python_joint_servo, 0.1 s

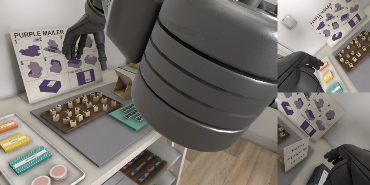R joints 107 42 -107 110 64 -68 76, 553 -134 1051, 0 0 -100, 100 0 0, 81, tips 13 -10 103, 18 89 104, 3 90 105, -11 90 102, -24 88 86. L joints 140 86 -124 125 79 -72 40, 451 347 1119, 0 0 -100, -100 0 0, 81, tips 13 10 103, 18 -89 104, 3 -90 105, -11 -90 102, -24 -88 86. Torso joints 749. Base. Camera 69 661 1275, 53 -73 -43, -78 -62 9
right.servo_j([1.867, 0.741, -1.872, 1.928, 1.109, -1.183, 1.321])
right.gripper.move(0.081)
right.move_thumb(0.013, -0.010, 0.103)
right.move_index(0.018, 0.089, 0.104)
right.move_middle(0.003, 0.090, 0.105)
right.move_ring(-0.011, 0.090, 0.102)
right.move_little(-0.024, 0.088, 0.086)
left.servo_j([2.445, 1.499, -2.164, 2.174, 1.371, -1.262, 0.701])
left.gripper.move(0.081)
left.move_thumb(0.013, 0.010, 0.103)
left.move_index(0.018, -0.089, 0.104)
left.move_middle(0.003, -0.090, 0.105)
left.move_ring(-0.011, -0.090, 0.102)
left.move_little(-0.024, -0.088, 0.086)
torso.move(0.749)
base.move(0.000, 0.000, 0.000)

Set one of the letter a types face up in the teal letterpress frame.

base.move(0.000, 0.001, -0.006)
